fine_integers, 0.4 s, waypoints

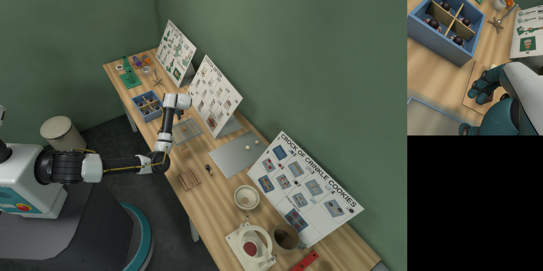R 539 -467 102, 2 -3 -100, 87 50 0, 37, tips 15 21 124, 23 73 125, 6 72 125, -10 40 66, -21 39 60. Base. Camera -330 -655 1072, 60 3 -80, 5 -100 0
53928,-46687,10177,15596,26915,-243,3654,1526,2098,12434,2338,7268,12541,626,7236,12525,-997,4036,6617,-2144,3923,5958,0,0,0

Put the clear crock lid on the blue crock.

50223,-51003,7455,14896,27647,55,3739,1534,2070,12452,2337,7194,12478,626,7321,12535,-1026,4043,6570,-2118,3928,6022,6,96,1
